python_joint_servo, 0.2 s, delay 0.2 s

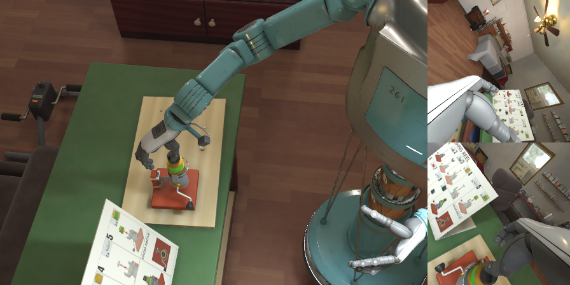R joints 41 38 -29 88 22 -81 45, 571 -360 1021, 0 0 -100, 91 -42 0, 43, tips 15 18 125, 24 76 125, 7 76 125. L joints -29 3 -11 133 19 -17 91, 379 114 1091, 63 -76 17, -76 -54 37, 96, tips 15 12 123, 21 -106 124, 4 -106 125. Torso joints 431. Camera 854 301 2159, -31 -45 -84, -78 63 -6
right.servo_j([0.719, 0.656, -0.502, 1.540, 0.389, -1.417, 0.790])
right.gripper.move(0.043)
right.move_thumb(0.015, 0.018, 0.125)
right.move_index(0.024, 0.076, 0.125)
right.move_middle(0.007, 0.076, 0.125)
left.servo_j([-0.514, 0.048, -0.187, 2.317, 0.337, -0.293, 1.587])
left.gripper.move(0.096)
left.move_thumb(0.015, 0.012, 0.123)
left.move_index(0.021, -0.106, 0.124)
left.move_middle(0.004, -0.106, 0.125)
torso.move(0.431)

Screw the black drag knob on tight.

right.servo_j([0.727, 0.701, -0.486, 1.484, 0.492, -1.319, 0.633])
right.move_middle(0.007, 0.075, 0.125)
